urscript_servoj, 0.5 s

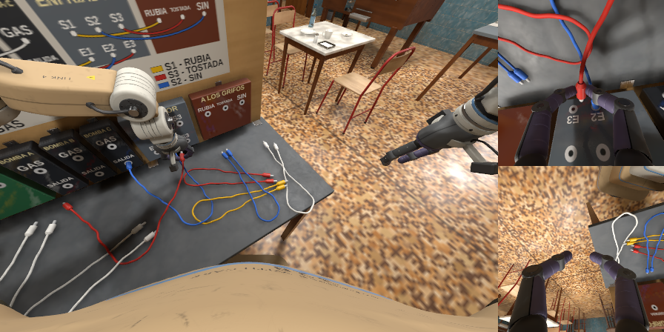R joints 141 61 -122 128 -79 16 54, 344 -369 240, 20 4 -98, -17 99 0, 27, tips 0 -22 146, 0 22 146. L joints 101 26 -113 101 -71 -15 93, 468 237 102, 34 11 -93, -32 95 0, 11, tips 0 14 146, 0 -13 146. Torso joints 527. Base. Head 0 54. Camera 93 -6 567, 58 0 -81, 0 -100 0
servoj([2.4597, 1.0714, -2.1312, 2.2426, -1.3824, 0.2730, 0.9472]) # right
rq_move(200) # right
set_thumb([0.000, -0.022, 0.146]) # right
set_index([0.000, 0.022, 0.146]) # right
servoj([1.7631, 0.4456, -1.9757, 1.7606, -1.2354, -0.2692, 1.6290]) # left
rq_move(233) # left
set_thumb([0.000, 0.014, 0.146]) # left
set_index([0.000, -0.013, 0.146]) # left
set_torso([0.527])
set_base([0.000, 0.000, 0.0000])
set_head([-0.0017, 0.9435])

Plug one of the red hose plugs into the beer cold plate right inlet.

servoj([2.4568, 1.0742, -2.1348, 2.2335, -1.3825, 0.2710, 0.9347]) # right
servoj([1.7624, 0.4391, -1.9750, 1.7544, -1.2361, -0.2670, 1.6295]) # left
rq_move(255) # left
set_thumb([0.000, 0.001, 0.140]) # left
set_index([0.000, 0.007, 0.137]) # left
set_head([-0.0024, 0.9422])
